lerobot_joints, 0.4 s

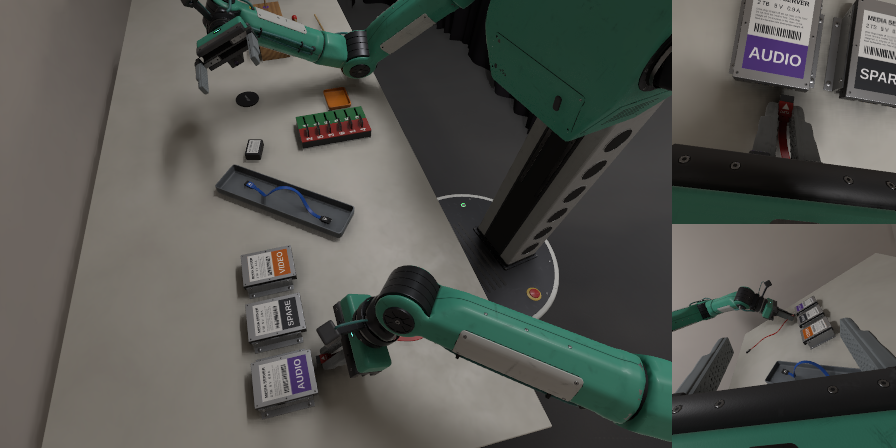R joints 35 29 -1 84 -70 86 -38, 659 -260 240, 17 98 -7, 90 -18 -39, 110. L joints 57 51 -71 103 -134 63 45, 666 264 25, 52 -9 -85, -17 -99 0, 13. Torso joints 588. Camera 708 423 647, -21 -53 -82, -92 39 -2
{"right_j1.pos": 35.1, "right_j2.pos": 28.5, "right_j3.pos": -0.9, "right_j4.pos": 83.7, "right_j5.pos": -69.8, "right_j6.pos": 85.6, "right_j7.pos": -37.6, "right_grip.pos": 100, "left_j1.pos": 56.8, "left_j2.pos": 51.0, "left_j3.pos": -70.8, "left_j4.pos": 102.8, "left_j5.pos": -133.7, "left_j6.pos": 63.0, "left_j7.pos": 45.3, "left_grip.pos": 12, "t1.pos": 588.4}

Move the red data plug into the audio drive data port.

{"right_j1.pos": 35.2, "right_j2.pos": 28.5, "right_j3.pos": -0.9, "right_j4.pos": 83.7, "right_j5.pos": -69.8, "right_j6.pos": 85.7, "right_j7.pos": -37.6, "right_grip.pos": 100, "left_j1.pos": 56.9, "left_j2.pos": 50.7, "left_j3.pos": -70.8, "left_j4.pos": 102.2, "left_j5.pos": -133.6, "left_j6.pos": 62.8, "left_j7.pos": 44.9, "left_grip.pos": 0, "t1.pos": 588.4}
